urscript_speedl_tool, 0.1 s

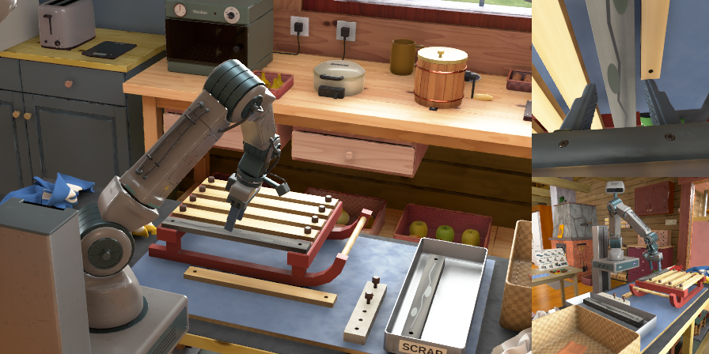R -67 961 1820, -29 95 11, -34 0 -94, 52. Base. Camera 1117, 0 42 91, 100 -1 0

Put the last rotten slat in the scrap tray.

speedl(in_tool([0.035, -0.003, 0.074, 0.00, 0.00, 0.00]), a=5)
rq_move(136)
set_base([0.000, 0.000, 0.00])
